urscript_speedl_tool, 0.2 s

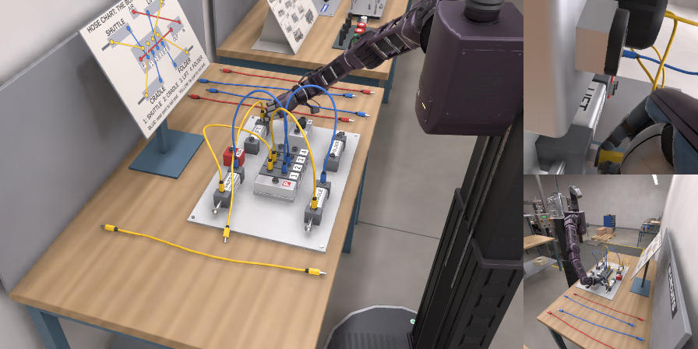R 4 911 1384, -85 51 16, -28 -17 -94, 0, tips 7 31 103, 13 50 106, 5 38 53, -9 36 47, -19 36 43. Base. Camera 1839, 0 64 77, 100 1 0

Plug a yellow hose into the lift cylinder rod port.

speedl(in_tool([-0.020, 0.009, -0.020, 0.00, 0.00, 0.00]), a=5)
rq_move(255)
set_thumb([-0.025, -0.078, 0.046])
set_index([-0.023, 0.092, 0.067])
set_middle([0.000, 0.000, 0.000])
set_ring([0.000, 0.000, 0.000])
set_little([0.000, 0.000, 0.000])
set_base([0.000, 0.000, 0.00])
